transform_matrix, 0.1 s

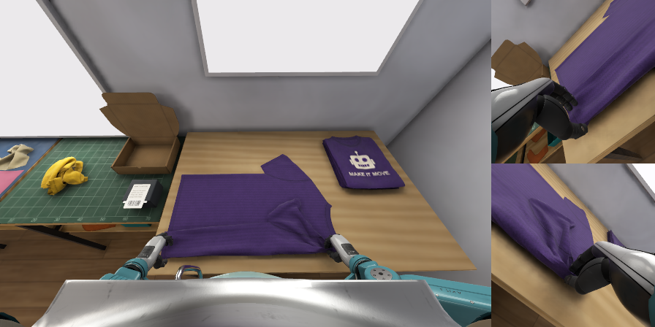R 231 -305 20, 3 0 -100, 100 2 3, 0, tips 16 43 122, 20 58 125, 4 57 125. L 224 279 38, 5 0 -100, -100 -1 -5, 41, tips 15 -19 124, 21 -75 126, 4 -75 126. Base. Head 0 52. Camera 115 0 689, 62 0 -79, 0 -100 0
right matrix: -0.017 0.999 0.031 0.231 1.000 0.017 0.004 -0.305 0.004 0.031 -1.000 0.020; gripper: 0.000; thumb: 0.016 0.043 0.122; index: 0.020 0.058 0.125; middle: 0.004 0.057 0.125
left matrix: 0.010 -0.999 0.051 0.224 -1.000 -0.010 -0.001 0.279 0.001 -0.050 -0.999 0.038; gripper: 0.041; thumb: 0.015 -0.019 0.124; index: 0.021 -0.075 0.126; middle: 0.004 -0.075 0.126
base: 0.000 0.000 0.000
head: 0.000 0.908

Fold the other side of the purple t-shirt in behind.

right matrix: -0.016 0.999 0.031 0.231 1.000 0.016 0.004 -0.306 0.004 0.031 -1.000 0.019; thumb: 0.020 0.074 0.104; index: 0.020 0.033 0.113; middle: 0.005 0.044 0.119
left matrix: 0.010 -0.999 0.050 0.225 -1.000 -0.010 -0.001 0.269 0.001 -0.050 -0.999 0.034; gripper: 0.042; thumb: 0.015 -0.019 0.125
